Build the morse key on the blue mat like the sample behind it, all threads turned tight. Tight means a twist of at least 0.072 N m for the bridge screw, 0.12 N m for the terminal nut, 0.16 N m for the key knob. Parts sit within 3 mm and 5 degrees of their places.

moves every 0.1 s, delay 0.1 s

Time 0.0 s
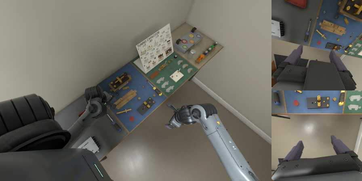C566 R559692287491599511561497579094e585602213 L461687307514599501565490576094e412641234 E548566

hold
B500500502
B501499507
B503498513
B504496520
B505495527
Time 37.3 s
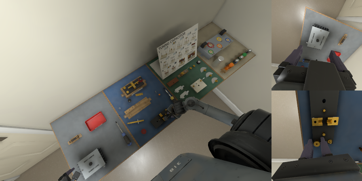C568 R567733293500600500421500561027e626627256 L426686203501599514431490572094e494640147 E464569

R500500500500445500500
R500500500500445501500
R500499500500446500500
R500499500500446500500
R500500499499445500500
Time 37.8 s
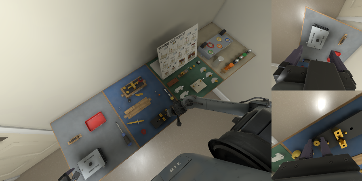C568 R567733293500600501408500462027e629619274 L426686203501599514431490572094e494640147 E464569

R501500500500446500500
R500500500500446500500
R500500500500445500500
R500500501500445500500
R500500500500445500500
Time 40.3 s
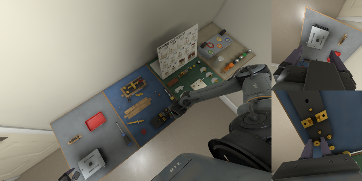C568 R568733293500600500457500590027e618606305 L426686203501599514431490572094e494640147 E464569

hold
R500500500500500500481
hold
hold
hold
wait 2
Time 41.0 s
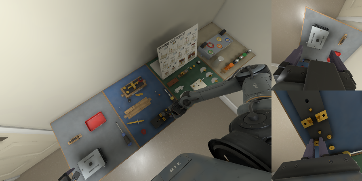C568 R568733293500600500457500590017e618606305 L426686203501599514431490572094e494640147 E464569

R499500500500505500500
R499500500500525500500
R499500500500544500500
R499500500500551500500
R499500500500552500500
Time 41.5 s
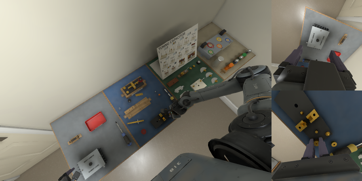C568 R568733293500600500491500600017e619606304 L426686203501599514431490572094e494640147 E464569

R499500500500553500500
R499500500500553500500
R499500500500553500500
R499500501500552500500
R499500501500552500500
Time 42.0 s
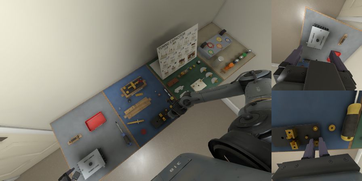C568 R567733293500600500579500561017e621608300 L426686203501599514431490572094e494640147 E464569

R500500501500553500500
R500500501500553500500
R500500501500553500500
R500500501500552500500
R500500501500552500500
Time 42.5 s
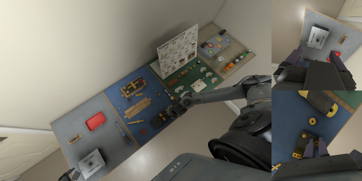C568 R567733293500600500594500466017e624610296 L426686203501599514431490572094e494640147 E464569

R500500501500553500500
R500500500500553500500
R500500500500553500500
R500500500500552500500e503504492
R500500500500552500500
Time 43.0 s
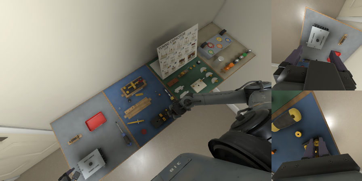C568 R567733293500600500521500402017e626612290 L426686203501599514431490572094e494640147 E464569

R500500500500553500500
R500500500500553500500
R500500500500552500500
R500500500500552500500
R500500500500553500500
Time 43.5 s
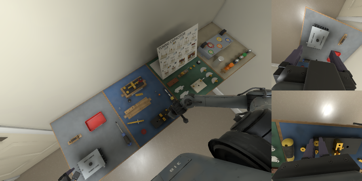C568 R567733293500600500429500430017e628615283 L426686203501599514431490572094e494640147 E464569

R500500500500553500500
R500500500500552500500
R500500500500552500500
R499500500500553500500e499511473
R499500500500552500500
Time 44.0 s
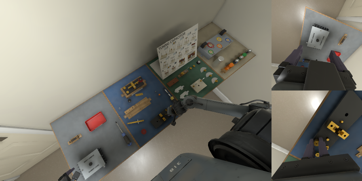C568 R568733293500600500403500523017e629621270 L426686203501599514431490572094e494640147 E464569

R498500500500552501500e491517458
R499500500500553500500e485520449
R499500500500548500500
R499500501500529500500
hold
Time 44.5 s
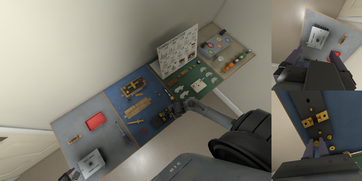C568 R568733293500600500463500593018e623630248 L426686202501599514431490572094e494640147 E464569

hold
R500500501501501500510
R500500501501501500508
R500500501500500500500
hold
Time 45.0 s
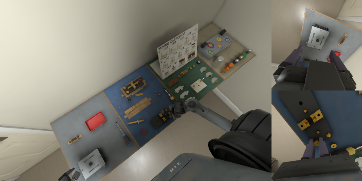C568 R568733293500600500472500596018e622630246 L426686203501599514431490572094e494640147 E464569

hold
hold
hold
hold
R500487501500493500500e500500493
R500475503500484500506e497502486
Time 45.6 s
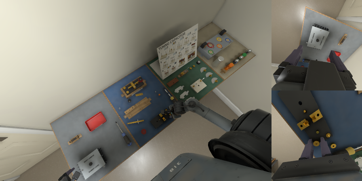C568 R568733293500600500472500596026e622631246 L426686203501599514431490572094e494640147 E464569

R501478506500470500500e499501495
R502488508500457500500e509494518
R503494510500451500500
R503497509500450500500
R502499508500450500500
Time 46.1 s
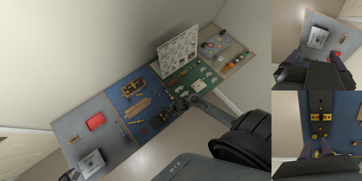C568 R568724297500600500420500560032e625628251 L426686203501599514431490572094e494640147 E464569

R502499508500450500500
R502499509500451500500
R502500508500451500500
R502500508500451500500
R502500509500450500500
